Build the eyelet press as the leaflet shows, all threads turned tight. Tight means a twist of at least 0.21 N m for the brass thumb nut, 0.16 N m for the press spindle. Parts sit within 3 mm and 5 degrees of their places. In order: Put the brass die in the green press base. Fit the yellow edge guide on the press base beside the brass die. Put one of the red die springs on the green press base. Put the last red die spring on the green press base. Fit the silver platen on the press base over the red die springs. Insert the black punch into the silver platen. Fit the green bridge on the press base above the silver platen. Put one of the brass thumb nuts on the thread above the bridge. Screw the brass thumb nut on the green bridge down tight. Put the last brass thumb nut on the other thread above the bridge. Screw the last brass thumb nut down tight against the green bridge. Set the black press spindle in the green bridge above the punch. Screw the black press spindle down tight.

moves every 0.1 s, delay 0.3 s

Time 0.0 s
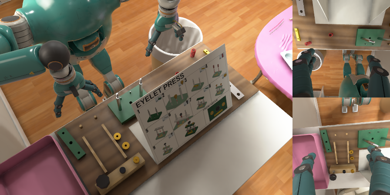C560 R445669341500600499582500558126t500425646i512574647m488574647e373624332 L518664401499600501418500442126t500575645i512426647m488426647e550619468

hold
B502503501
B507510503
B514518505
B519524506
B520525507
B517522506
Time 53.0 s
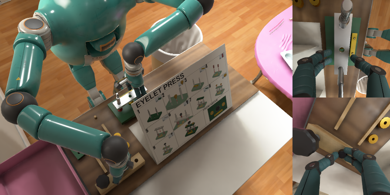C560 R480707295500600499529501596012t500485645i512514646m488514646e412647325 L489703372497600499441499581046t500532645i512469646m488469646e548630419

R488464535501498500500e477478502 L504466505
R484465545501497500500 L510458511500499500500
R483469550500497500500 L518456518501497500500e510477527
R487471553500497500500 L526460527501493499500
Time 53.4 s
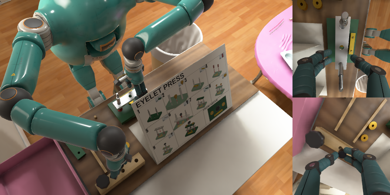C560 R478692300500600499528501596012t500485645i512514646m488514646e407638326 L490694372497600498441499581046t500532645i512469646m488469646e548624422

R491473555501497500500 L532468535501490499500
R498477557501496501500 L537476539501490499500
R505483558501496501500e512485505 L539482541501490500500e520496551
R514490560501496500500e523486505 L540487542502490500500e519500555
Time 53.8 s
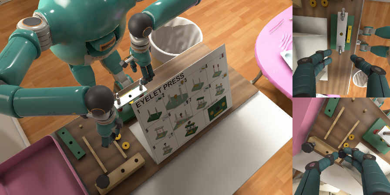C560 R473680320501600499524501597012t500485645i512514646m488514646e399632327 L497678379497600499436499577046t500532645i512469646m488469646e553617432

R521497558501497500500e533491506 L540491542502490499500e516504554
R524509554501497500500e538496506 L540495542501490499500e513509555
R522520547501496500500e537502506 L538499541501491499500e509511554
R515530533e528509503 L533505535501492499500
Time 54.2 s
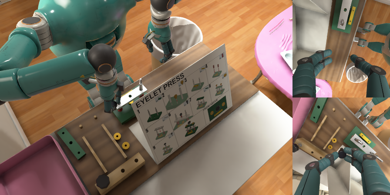C560 R475672345501600499519501598012t500485645i512514646m488514646e403626329 L514669397498600499425499566046t500532645i512469646m488469646e563616455

R508535518e517515499 L526509527501493499500
R504529507e508512498 L514514515
R501520502 L505516505
R500510500 L501511501
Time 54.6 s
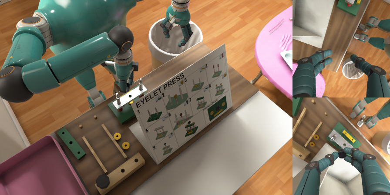C560 R484680365500600499514501599012t500485645i512514646m488514646e419627331 L531668414499600500417499555046t500532645i512469646m488469646e568620479

R500503500
hold
hold
R500501499501500501500
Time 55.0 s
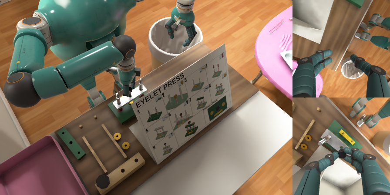C560 R485689367501600500514500599012t500485645i512514646m488514646e421631330 L535674418499600501415499553046t500532645i512469646m488469646e568624485

R500502498503500502500
R500503499
R500504500
R500504500
